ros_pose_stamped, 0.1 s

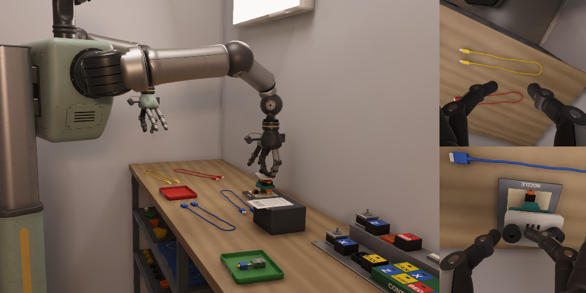R 661 -249 107, 0 0 -100, 25 97 0, 31, tips 0 -25 145, 23 101 131, 0 23 147, -23 103 129. L 502 305 210, 0 -1 -100, 0 100 -1, 39, tips 0 29 145, 23 -102 129, 0 -28 146, -23 -103 129. Base. Camera -393 -1235 431, 63 76 -16, 77 -64 2
right_pose: {position: {x: 0.6611, y: -0.2488, z: 0.1072}, orientation: {x: -0.125, y: -0.992, z: 0.001, w: 0.000}}
right_gripper: {position: 0.0307}
right_thumb: {thumb_x: 0.0000, thumb_y: -0.0252, thumb_z: 0.1453}
right_index: {index_x: 0.0230, index_y: 0.1011, index_z: 0.1306}
right_middle: {middle_x: 0.0000, middle_y: 0.0231, middle_z: 0.1467}
right_ring: {ring_x: -0.0230, ring_y: 0.1026, ring_z: 0.1291}
left_pose: {position: {x: 0.5025, y: 0.3055, z: 0.2099}, orientation: {x: -0.002, y: 1.000, z: -0.005, w: 0.000}}
left_gripper: {position: 0.0392}
left_thumb: {thumb_x: 0.0000, thumb_y: 0.0291, thumb_z: 0.1450}
left_index: {index_x: 0.0230, index_y: -0.1025, index_z: 0.1291}
left_middle: {middle_x: 0.0000, middle_y: -0.0278, middle_z: 0.1464}
left_ring: {ring_x: -0.0230, ring_y: -0.1026, ring_z: 0.1290}
base: {forward: 0.0000, left: 0.0000, turn_left: 0.000}

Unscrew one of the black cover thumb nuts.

right_pose: {position: {x: 0.6611, y: -0.2488, z: 0.1073}, orientation: {x: -0.360, y: -0.933, z: -0.002, w: -0.001}}
right_gripper: {position: 0.0240}
right_thumb: {thumb_x: 0.0000, thumb_y: -0.0207, thumb_z: 0.1453}
right_index: {index_x: 0.0230, index_y: 0.1034, index_z: 0.1284}
right_middle: {middle_x: 0.0000, middle_y: 0.0191, middle_z: 0.1467}
right_ring: {ring_x: -0.0230, ring_y: 0.1019, ring_z: 0.1296}
left_pose: {position: {x: 0.5025, y: 0.3055, z: 0.2096}, orientation: {x: -0.002, y: 1.000, z: -0.005, w: 0.000}}
left_gripper: {position: 0.0399}
left_thumb: {thumb_x: 0.0000, thumb_y: 0.0302, thumb_z: 0.1451}
left_index: {index_x: 0.0230, index_y: -0.1024, index_z: 0.1289}
left_middle: {middle_x: 0.0000, middle_y: -0.0281, middle_z: 0.1464}
left_ring: {ring_x: -0.0230, ring_y: -0.1029, ring_z: 0.1287}
base: {forward: 0.0001, left: 0.0000, turn_left: 0.000}
